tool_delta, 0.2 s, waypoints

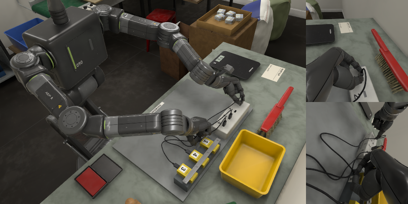R 116 735 519, 27 95 -15, 60 -4 80, 2, tips 19 34 107, 18 58 108, 7 45 63, -10 43 56, -22 42 51. L 304 711 692, 47 77 -44, -63 -6 -78, 2, tips 14 -34 125, 20 -58 126, 7 -45 63, -10 -43 57, -22 -41 51. Base. Camera 790, -6 71 70, 100 8 0

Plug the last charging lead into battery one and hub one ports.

R493498503500500501498t501522487i505480486m500500500r500500500l500500500 L497500505505500504498t505465484i503534481m500500500r500499500l500500500 B500500500
